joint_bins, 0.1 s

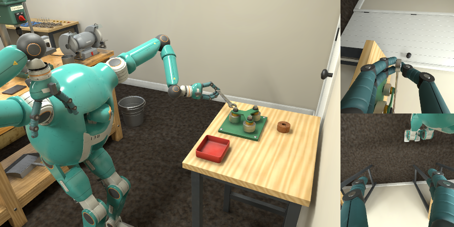R joints 170 103 -95 123 137 -115 -28, 281 -299 1161, 0 0 -100, 0 100 0, 126, tips 0 -75 146, 12 74 147, -12 74 147. L joints 104 103 -118 130 -9 -88 -48, 498 537 939, 75 65 -12, 8 10 99, 0, tips 0 8 145, 12 -8 146, -12 -8 146. Torso joints 402. Base. Camera 976 -746 1591, -45 74 -50, 87 49 -5

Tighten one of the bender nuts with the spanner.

128 128 128 128 128 128 128 255 128 128 128 128 128 128 128 128 128 128 126 129 127 129 128 128 0 128 128 128 128 128 128 128 128 128 128 128 128 128
